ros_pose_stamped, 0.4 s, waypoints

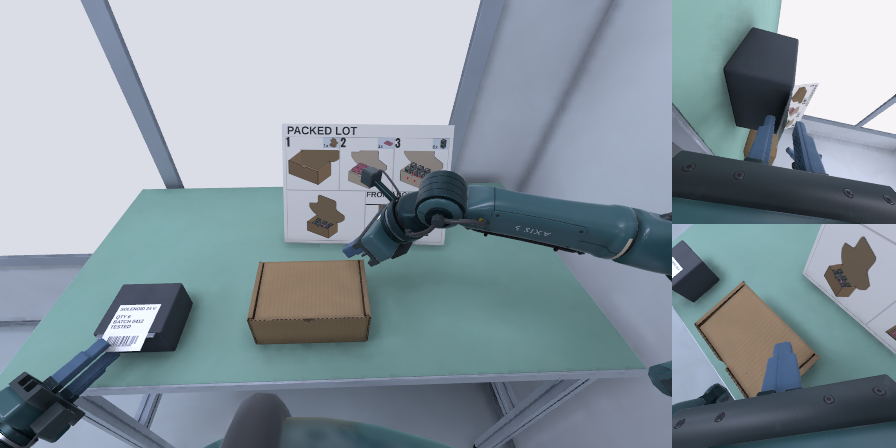R 479 -127 165, 41 46 -79, 73 -68 -1, 0. L 421 312 75, 76 -65 0, 0 0 100, 24. Base. Camera 111 -18 571, 73 -16 -67, -21 -98 0
right_pose: {position: {x: 0.4794, y: -0.1274, z: 0.1648}, orientation: {x: -0.867, y: -0.376, z: -0.297, w: 0.137}}
right_gripper: {position: 0.0000}
left_pose: {position: {x: 0.4213, y: 0.3118, z: 0.0749}, orientation: {x: 0.644, y: 0.294, z: 0.294, w: 0.642}}
left_gripper: {position: 0.0237}
base: {forward: 0.0000, left: 0.0000, turn_left: 0.000}

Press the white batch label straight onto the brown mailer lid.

right_pose: {position: {x: 0.4794, y: -0.1273, z: 0.1648}, orientation: {x: -0.867, y: -0.376, z: -0.297, w: 0.137}}
left_pose: {position: {x: 0.4213, y: 0.3117, z: 0.0749}, orientation: {x: 0.644, y: 0.294, z: 0.294, w: 0.642}}
left_gripper: {position: 0.0000}
base: {forward: 0.0001, left: 0.0000, turn_left: 0.000}
